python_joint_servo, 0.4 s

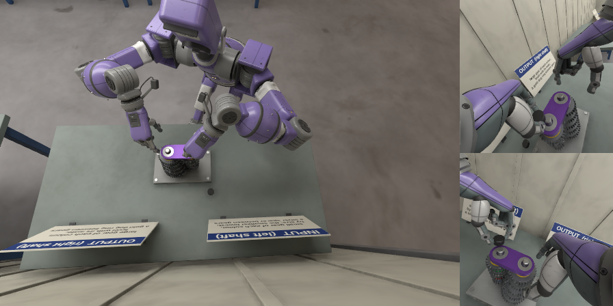R joints 126 33 -54 110 -100 91 -124, 500 -14 243, -10 24 -97, 92 38 0, 43, tips 15 7 125, 15 87 126, 6 43 74, -10 40 66. L joints 128 51 -55 118 86 -89 58, 489 108 242, -5 -26 -97, -97 23 -1, 11, tips 16 -29 124, 16 -65 125, 7 -45 63, -10 -43 56. Torso joints 277. Base. Camera 711 290 944, -35 -8 -93, -36 93 6
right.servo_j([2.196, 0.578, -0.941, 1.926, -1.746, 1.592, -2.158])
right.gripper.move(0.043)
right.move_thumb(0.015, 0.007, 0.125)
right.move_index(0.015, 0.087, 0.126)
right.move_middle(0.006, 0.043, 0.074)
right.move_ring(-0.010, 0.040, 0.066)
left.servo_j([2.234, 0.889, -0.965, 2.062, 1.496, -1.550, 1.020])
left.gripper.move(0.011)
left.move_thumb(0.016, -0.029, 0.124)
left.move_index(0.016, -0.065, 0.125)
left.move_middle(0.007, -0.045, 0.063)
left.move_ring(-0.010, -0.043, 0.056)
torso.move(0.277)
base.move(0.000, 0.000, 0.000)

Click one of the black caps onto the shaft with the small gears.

right.move_ring(-0.010, 0.040, 0.065)
left.servo_j([2.217, 0.859, -0.982, 2.097, 1.456, -1.541, 1.075])
left.gripper.move(0.000)
left.move_thumb(0.017, -0.046, 0.119)
left.move_index(0.018, -0.049, 0.119)
left.move_ring(-0.010, -0.044, 0.056)
